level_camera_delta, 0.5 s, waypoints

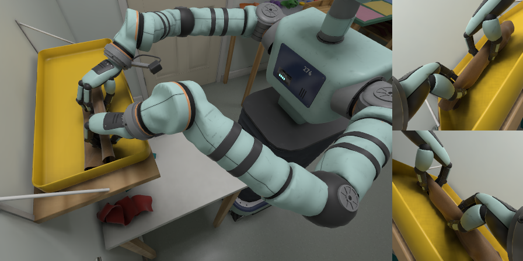R -220 345 311, -24 91 -33, -66 -40 -64, 10, tips 14 26 105, 18 49 105, 3 48 105. L -181 345 224, -40 91 4, 91 40 7, 4, tips 13 -29 105, 18 -49 105, 3 -41 106. Base. Camera 709, 2 80 59, 100 -3 0

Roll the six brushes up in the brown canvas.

R514505506510499489498t500502499i500498499m500500500 L514505506501502486499t500499500i500500500m500499500 B500500500
